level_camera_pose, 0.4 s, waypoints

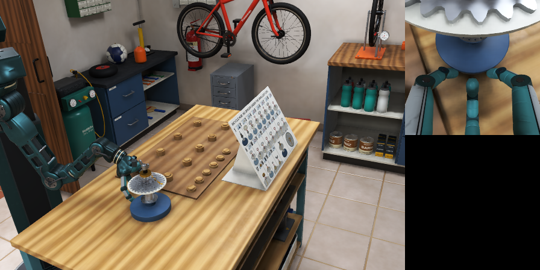R -301 839 1195, 33 82 -46, -95 28 -17, 49, tips 0 -40 152, 35 20 152, 16 -9 119. Base. Camera 849, -3 45 89, 100 7 0
R425710549533582454405528483049t500500500i500500500m500500500 B500500500

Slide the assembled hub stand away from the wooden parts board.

R431710540533582454406528483049t500499501i500500501 B501500499
